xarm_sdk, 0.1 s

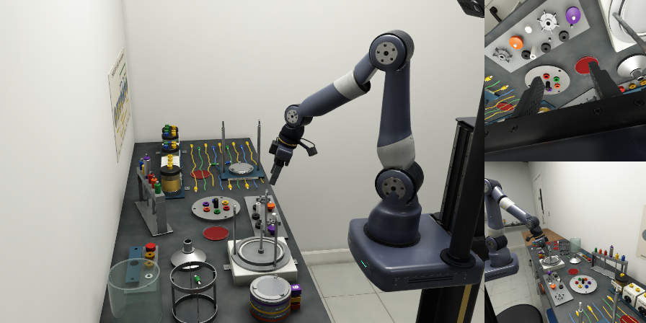R 374 -234 1064, 30 -11 -95, 26 96 -3, 66. Base. Camera 674 1135 1713, -13 -91 -39, -99 14 0
arm.set_servo_cartesian([373.9, -233.8, 1063.8, -178.1, 18.6, 165.3])
arm.set_gripper_position(510)
base.move(0.0, 0.0, 0.0)

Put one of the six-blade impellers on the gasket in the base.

arm.set_servo_cartesian([368.2, -256.9, 1013.1, -178.2, 15.8, 176.7])
